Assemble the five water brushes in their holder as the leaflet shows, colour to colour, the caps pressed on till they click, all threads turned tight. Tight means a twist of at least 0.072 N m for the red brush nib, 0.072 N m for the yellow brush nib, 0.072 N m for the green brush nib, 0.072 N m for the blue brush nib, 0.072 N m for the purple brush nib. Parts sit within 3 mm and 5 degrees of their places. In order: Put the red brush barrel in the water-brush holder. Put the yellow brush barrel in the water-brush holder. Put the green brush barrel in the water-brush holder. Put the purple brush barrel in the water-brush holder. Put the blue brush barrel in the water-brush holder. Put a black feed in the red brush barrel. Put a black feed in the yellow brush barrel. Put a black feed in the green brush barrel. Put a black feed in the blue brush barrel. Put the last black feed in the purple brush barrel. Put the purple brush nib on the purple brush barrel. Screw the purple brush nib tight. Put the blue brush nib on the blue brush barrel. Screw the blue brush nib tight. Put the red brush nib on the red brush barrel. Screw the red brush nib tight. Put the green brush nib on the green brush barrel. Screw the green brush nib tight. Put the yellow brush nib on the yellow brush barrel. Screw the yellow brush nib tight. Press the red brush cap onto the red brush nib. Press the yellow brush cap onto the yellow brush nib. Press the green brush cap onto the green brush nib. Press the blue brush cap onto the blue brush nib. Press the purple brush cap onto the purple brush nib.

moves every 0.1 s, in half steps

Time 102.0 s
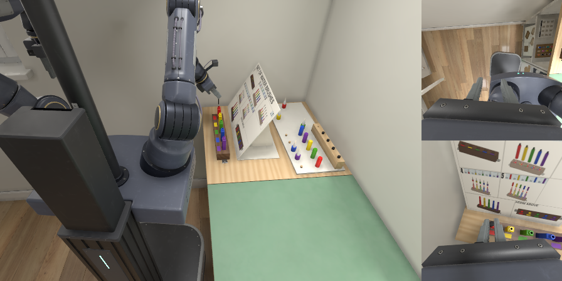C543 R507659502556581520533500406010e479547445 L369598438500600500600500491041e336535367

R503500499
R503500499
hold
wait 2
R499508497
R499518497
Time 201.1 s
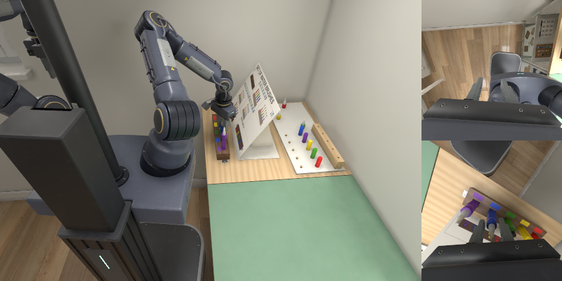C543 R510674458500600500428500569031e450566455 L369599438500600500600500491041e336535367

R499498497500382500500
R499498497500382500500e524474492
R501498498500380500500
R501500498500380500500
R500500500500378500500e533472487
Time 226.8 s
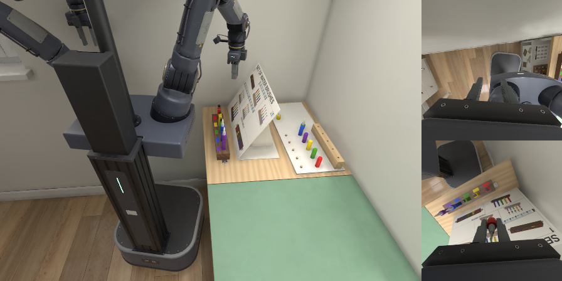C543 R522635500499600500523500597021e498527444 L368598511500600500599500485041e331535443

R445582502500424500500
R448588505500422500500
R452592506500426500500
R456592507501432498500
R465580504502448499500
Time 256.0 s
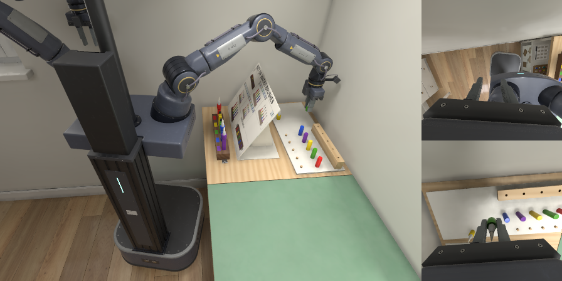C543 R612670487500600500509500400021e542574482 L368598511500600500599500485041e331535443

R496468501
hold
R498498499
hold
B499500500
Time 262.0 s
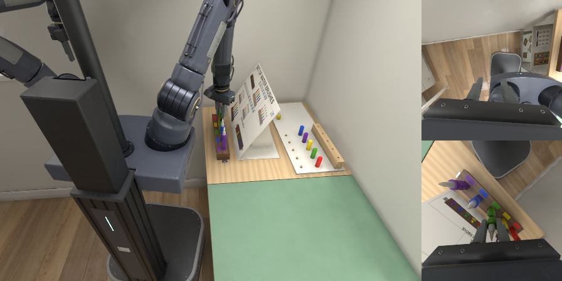C543 R508667473500600500415500553021e509536442 L371598471500600500599500485041e333535403

R502510499500424500500
R502514499502428501500
R501518498502450501500e526518504
R499522498500474500500e522520511
R499522498500492500500e514518515
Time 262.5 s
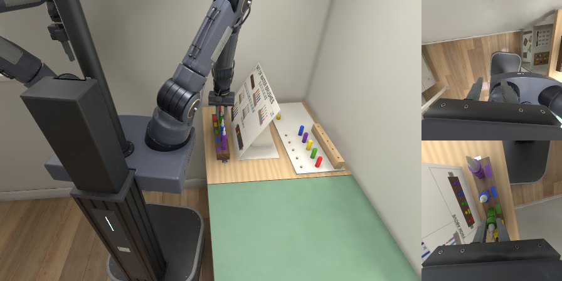C543 R509672473500600500400500510021e515540443 L371598471500600500599500485041e333535403

R498520499500504500500e509514517
R500512500500532500500e499504516
R501504498500564500500e487498517
R501504498500592500500
R501506498500608500500
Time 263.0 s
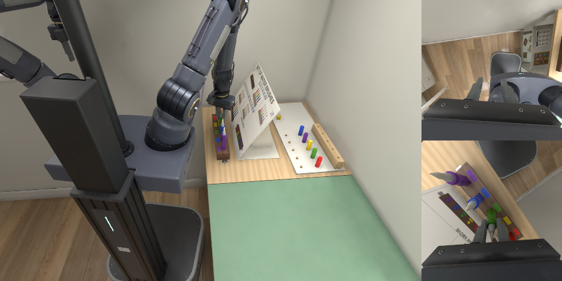C543 R509673473500600500418500557021e514541447 L371598471500600500599500485041e333535403

R501506498500616500500
R501506498500618500500
R501506498500616500500
R501506498500618500500
R501506498500618500500
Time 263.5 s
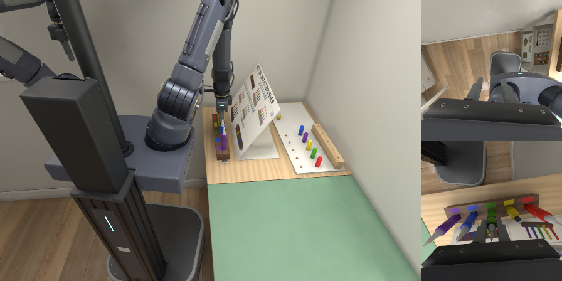C543 R509673473500600500509500600021e507539452 L371598471500600500599500485041e333535403

R501506498500616500500e465500527
R500506500500616500500
R500506500500616500500
R500506500500618500500
R501506498500618500500
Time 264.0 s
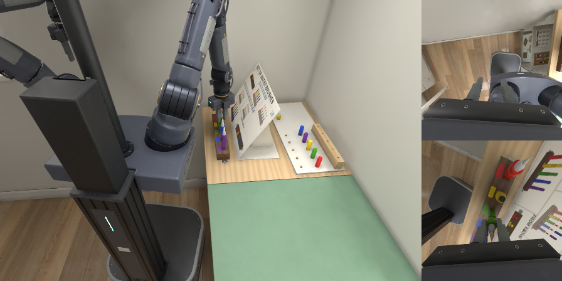C543 R509674473500600499591500542021e499539457 L370598471500600500599500485041e333535403

R501506498500618500500
R500506500500616500500
R500506500500616500500
R500506500500618500500
R501506498500618500500
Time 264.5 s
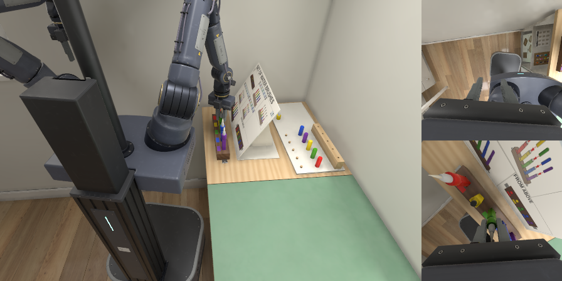C543 R508674473500600499582500442021e492540461 L370598471500600500599500485041e333535403

R501506498500616500500
R501506498500618500500e460512530
R498506499500616500500
R498506499498618499500
R501506498500616500500
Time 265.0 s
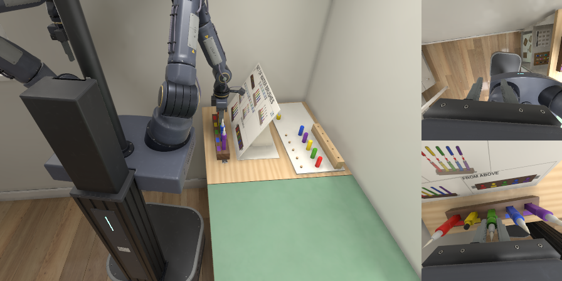C543 R508674473500600500490500400021e481542467 L370598471500600500599500485041e333535403

R501506498500614500500
R501506498500618500500
R501506498500618500500
R501506498500616500500
R501506498500616500500
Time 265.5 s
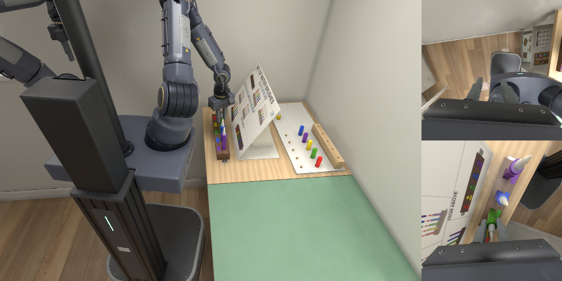C543 R508674473500600501414500449021e471547473 L370598471500600500599500485041e333535403

R501506498500618500500e456534528
R501506498500616500500
R501506498500618500500
R501506498500618500500
R501506498500616500500e467532519
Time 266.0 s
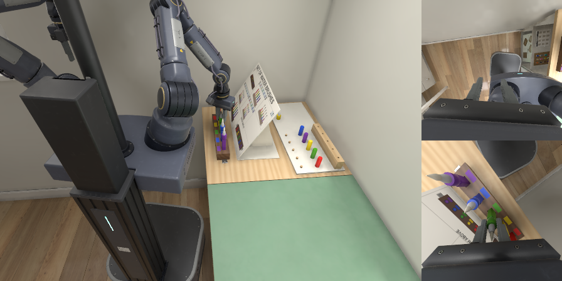C543 R509674473500600501419500559021e461554478 L370598471500600500599500485041e333535403

R499506498500618500500e465538519
R499506498500614500500e463540520
R498506499499598502500
R500506500499576502500
R500506500500544500500e489516507
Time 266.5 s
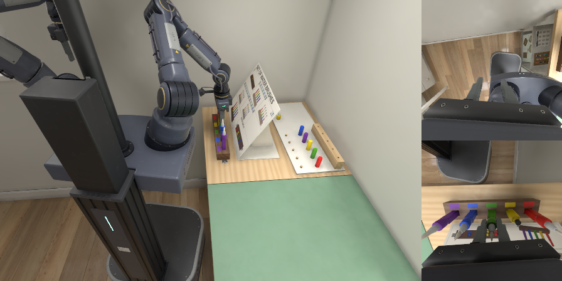C543 R509674473501600500491500600021e454560481 L370598471500600500599500485041e333535403

hold
hold
hold
R499506498500500500510
hold
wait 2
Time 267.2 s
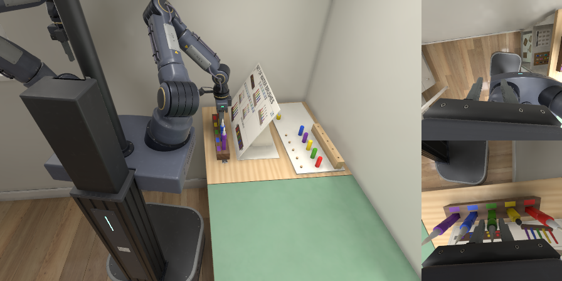C543 R508675473501600500494500600031e453562481 L370599471500600500599500485041e333535403

hold
R502498501
R502498501502496501500
R501498498500468500500
R499498498500434500500
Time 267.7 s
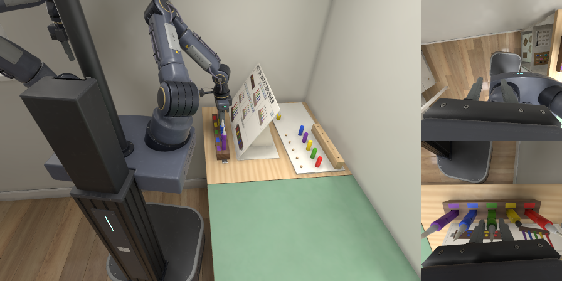C543 R509675473501600500478500597031e453561482 L371598471500600500599500485041e333535403

R498498499500406500500e515484492
R501500498499392502500
R501498498500386500500e524484490
R501498498502384501500
R499498498500382500500
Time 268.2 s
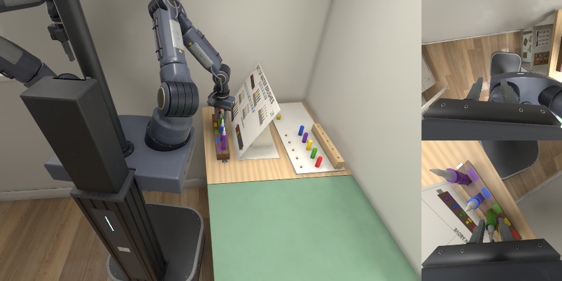C543 R508675473500600501406500534031e459556479 L370598471500600500599500485041e333535403

R501498498500384500500e529478488
R500500500500382500500
R501500498500382500500
R501498498500382500500e537476480
R499498498500380500500
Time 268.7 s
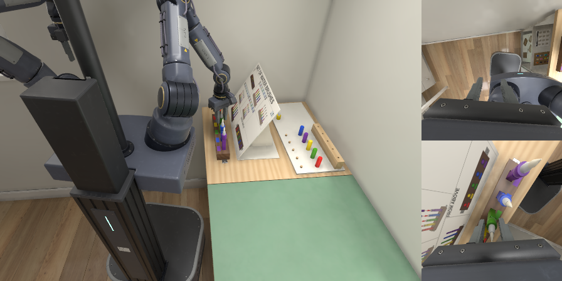C543 R508674473500600500426500433031e468549475 L371599471500600500599500485041e333535403

R499498498500384500500
R501498498499384502500e542478477
R501498498499384502500
R501498498500382500500
R501498498500382500500e542484477
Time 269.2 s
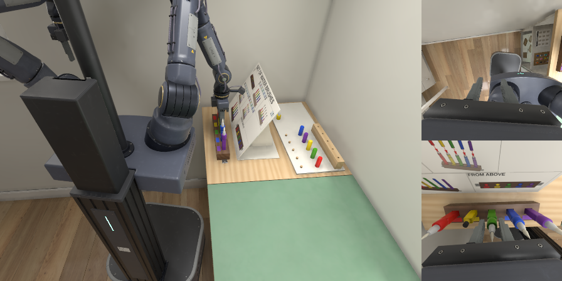C543 R508674473500600499523500403031e479543468 L371598471500600500599500485041e333535403

R501500498500384500500
R501500498500384500500
R499498498500384500500
R499498498500382500500
R501498498500382500500e531494482
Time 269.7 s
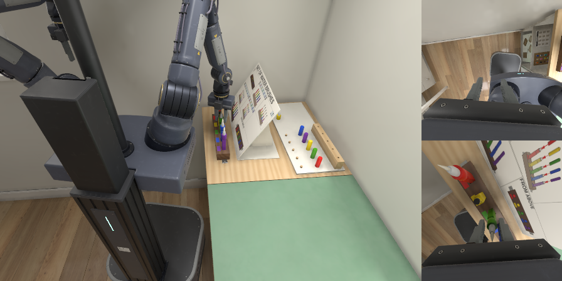C543 R508674473500600500596499474031e490540462 L371598471500600500599500485041e333535403

R501498498500384500500
R501498498500382500500
R501500498500386500500
R501500498500386500500
R501498498500386500500
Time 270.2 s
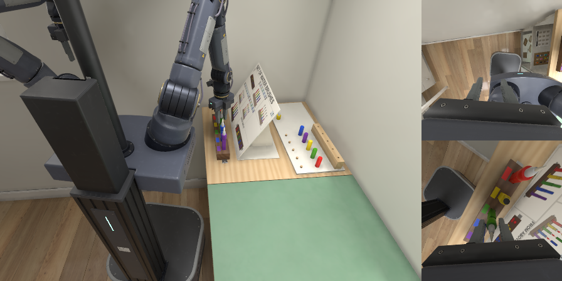C543 R509674473500600500569500572031e498539458 L371598471500600500599500485041e333535403

R501498498500388500500
R501496498500402500500e516498488
R500496500500426500484
R498498499500458500500
hold
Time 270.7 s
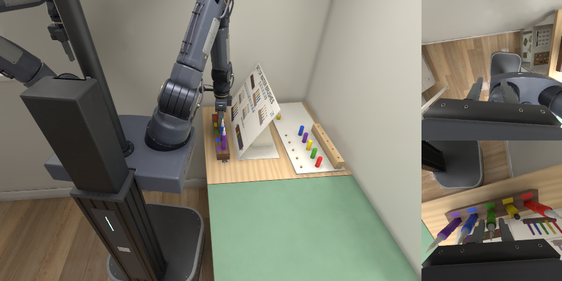C543 R509674473500600500509500600030e502539454 L371598471500600500599500485041e333535403

hold
hold
R501500498
hold
hold
R499500498500500500490
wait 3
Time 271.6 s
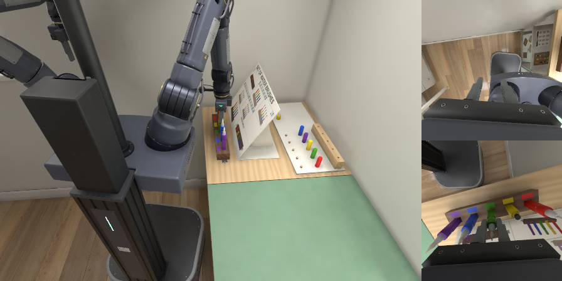C543 R509674473500600500509500600020e503539454 L371598471500600500599500485041e333535403

R500500500500534500500
R501500498500568500500
R501502498500594500500
R499502498500610500500
R499502498500616500500
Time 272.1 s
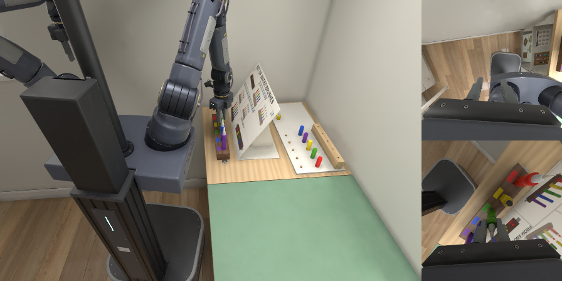C543 R509674473501600500574499567020e499539457 L371598471500600500599500485041e333535403

R498502499500618500500
R498502499500614500500
R498502499499618502500e466506521
R499502498499616502500
R499502498500618500500
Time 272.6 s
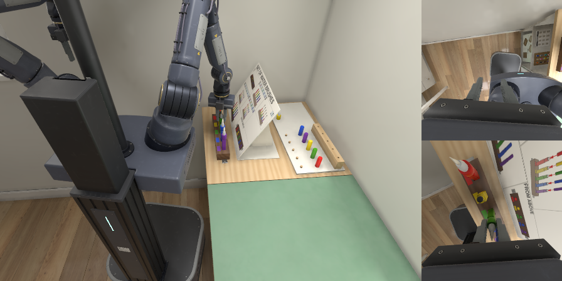C543 R509674473500600499594499467020e490540462 L371598471500600500599500485041e333535403

R498502499500614500500
R498502499499616502500
R498502499499618502500
R499502498500616500500
R501502498500616500500e456518527
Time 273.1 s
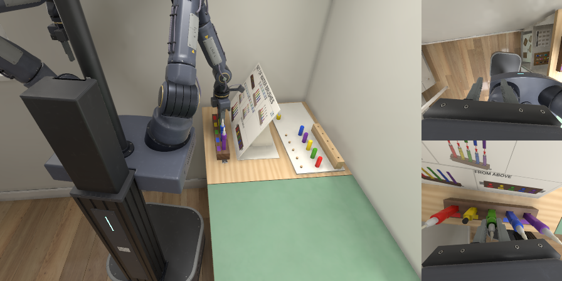C543 R508674473500600499517499401020e480543467 L371598471500600500599500485041e333535403

R501502498500616500500
R498502499500618500500
R498502499500618500500
R501502498500616500500e454528528
R501502498500616500500
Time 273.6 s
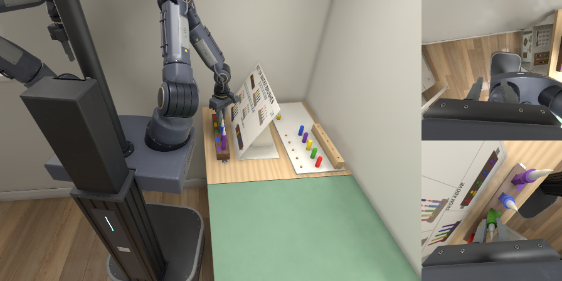C543 R508674473499600500429500429020e469548474 L371598471500600500599500485041e333535403

R501502498500618500500
R499502498500616500500
R499502498500616500500e463528518
R499502498500616500500
R501502498500616500500
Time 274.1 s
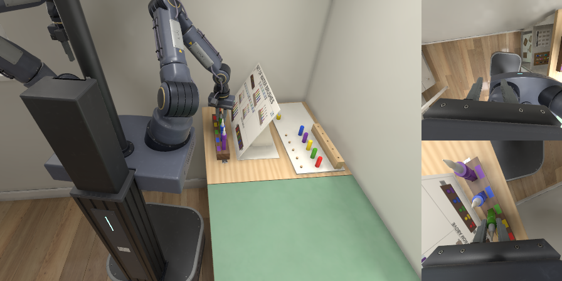C543 R509674473500600501408500540020e459555479 L371598471500600500599500485041e333535403

R501502498500616500500e473526513
R499502498500614500500
R499502498500616500500e476526511
R499502498499600502500
R501502498499576502510
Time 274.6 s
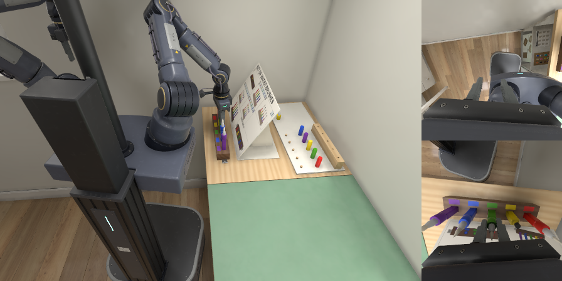C543 R509674473501600501481500598020e453561481 L370598471500600500599500485041e333535403

R501502498499546502500
R499502498500520500500
hold
hold
R501498498
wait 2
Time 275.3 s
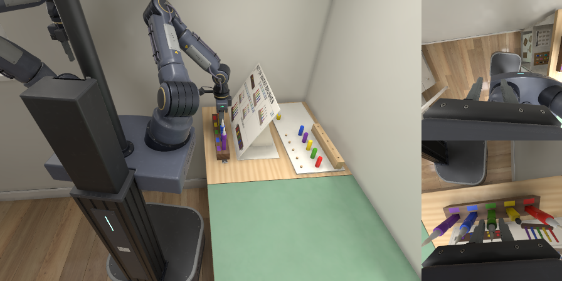C543 R508674473501600500496500600030e453562482 L370598471500600500599500485041e333535403

hold
hold
R501500498500466500500e502500501
R501500498500430500500
R501500498500406500500
R501498498500392500500e519482491
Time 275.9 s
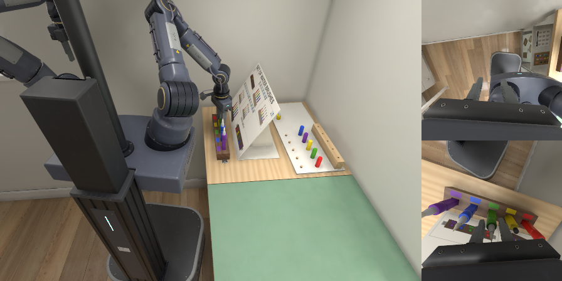C543 R508675473500600500446500584030e455560481 L371598471500600500599500485041e333535403

R501498498500384500500
R501498498500380500500e522480490
R501500498500382500500
R499500498500382500500
R501498498500382500500e531476486
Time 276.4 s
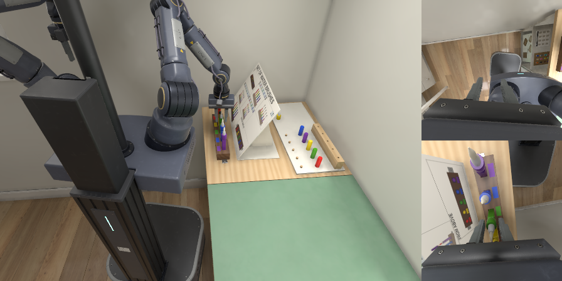C543 R508674473500600500400500492030e461554478 L371598471500600500599500485041e333535403

R501498498500382500500
R501500498500382500500
R501500498499382502500e537476482
R501498498499384502500
R501498498500384500500
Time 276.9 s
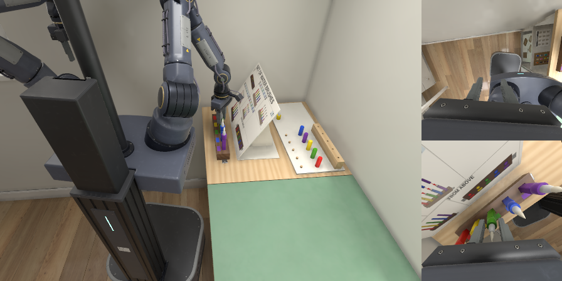C543 R509674473499600500450499413030e471548473 L371599471500600500599500485041e333535403

R499498498502380501500e545476476
R499500498500382500500
R501500498500384500500
R501500498500382500500
R501498498500384500500
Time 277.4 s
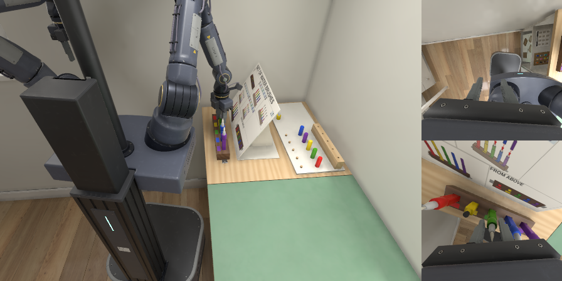C543 R508675473500600499563500422030e483542467 L371598471500600500599500485041e333535403

R501498498500384500500
R501498498500386500500
R501500498500384500500
R501500498500384500500
R501500498500384500500
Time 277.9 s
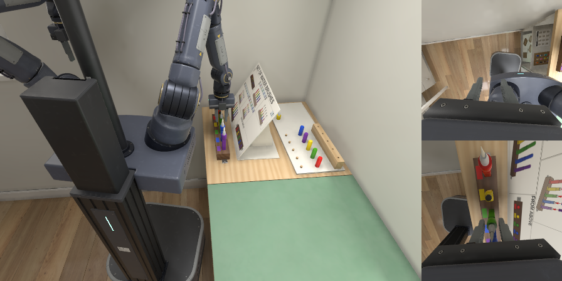C543 R509675473500600500600500507030e493540461 L371598471500600500599500485041e333535403

R501498498500382500500e523498486
R501498498500382500500
R499500498500384500500
R499500498500388500500
R501496498500400500500
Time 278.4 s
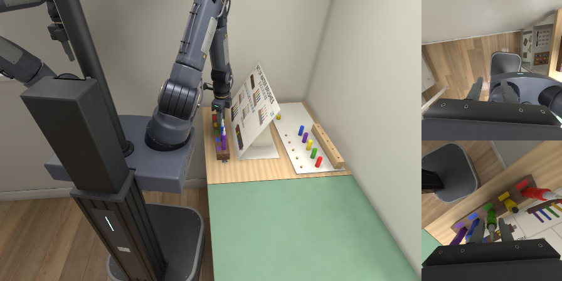C543 R509674473500600500532500595030e500540457 L371598471500600500599500485041e333535403

R501496498500424500485
R501498498500458500500
R500500500
hold
hold
hold
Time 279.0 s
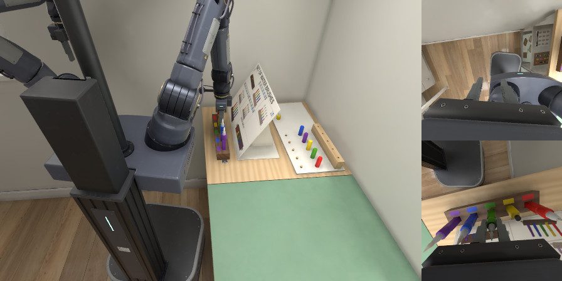C543 R509674473500600500506500600021e502540455 L371598471500600500599500485041e333535403

hold
R499502498502532501490
R499502498502568501500
R499502498500594500500
R498502499500608500500
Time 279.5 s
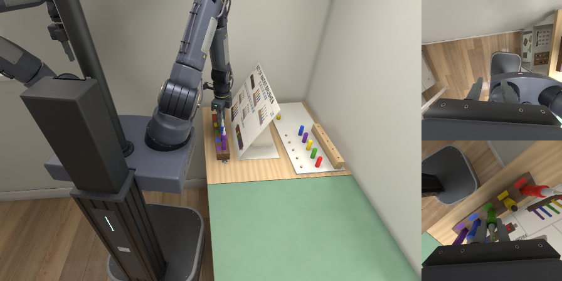C543 R509674473500600500554500584021e500539457 L371598471500600500599500485041e333535403

R498502499500614500500e468502522
R499502498500614500500
R501502498500614500500
R501502498500618500500
R501502498500618500500
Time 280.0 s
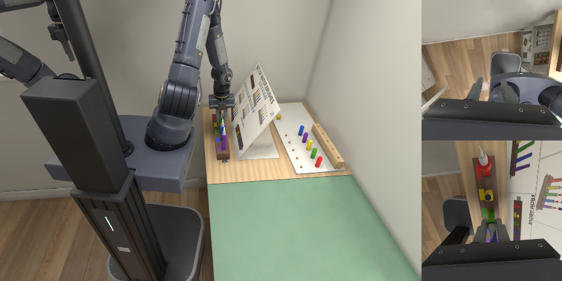C543 R509674473500600500600500495021e493540461 L371598471500600500599500485041e333535403

R498502499500614500500
R498502499500614500500e461510524
R499502498500616500500
R499502498500618500500
R501502498500616500500
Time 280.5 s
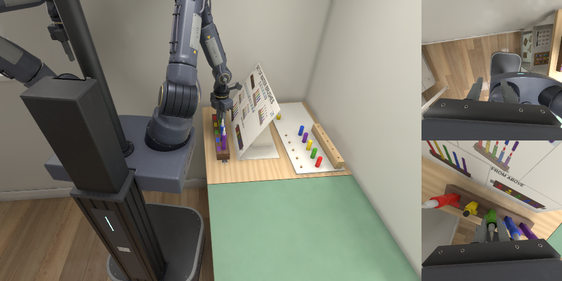C543 R508674473500600500547500412021e483542466 L371598471500600500599500485041e333535403

R501502498500618500500e451520529
R498502499500618500500
R498502499500614500500
R499502498500614500500
R501502498500618500500
